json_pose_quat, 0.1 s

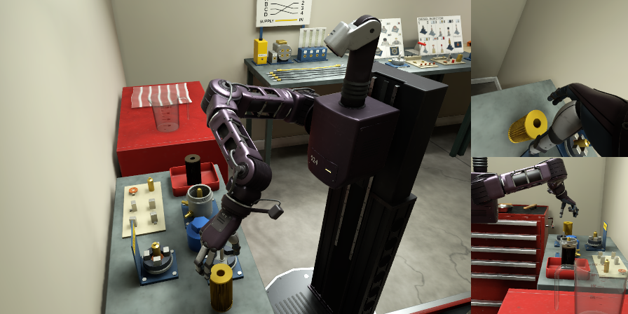R 503 149 143, 0 0 -100, 97 26 0, 74, tips 12 -5 105, 20 82 105, 5 82 105, -8 34 55, -18 33 50. Base. Camera 689 590 703, -38 -76 -53, -90 45 0
{"arm": {"position": [0.503, 0.149, 0.143], "rotation": [0.000, -0.609, -0.793, 0.002], "gripper": 0.074, "thumb": [0.012, -0.005, 0.105], "index": [0.020, 0.082, 0.105], "middle": [0.005, 0.082, 0.105], "ring": [-0.008, 0.034, 0.055], "little": [-0.018, 0.033, 0.050]}, "base": [0.000, 0.000, 0.000]}

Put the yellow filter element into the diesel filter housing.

{"arm": {"position": [0.504, 0.149, 0.140], "rotation": [0.000, -0.609, -0.793, 0.000], "thumb": [0.012, -0.005, 0.104], "middle": [0.005, 0.083, 0.105]}}
